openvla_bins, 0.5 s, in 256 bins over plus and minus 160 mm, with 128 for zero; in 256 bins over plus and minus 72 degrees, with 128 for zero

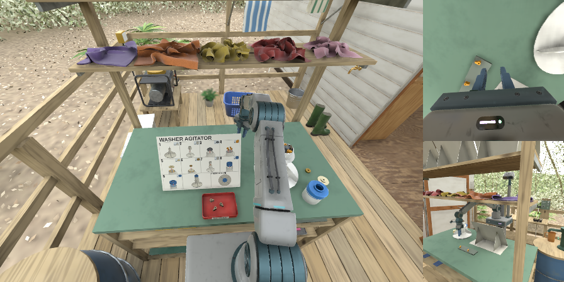R 184 -45 1008, -1 70 71, 64 55 -54, 31. Base. Camera 824, 0 -70 -71

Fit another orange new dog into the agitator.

44 141 163 128 130 131 71 128 128 128
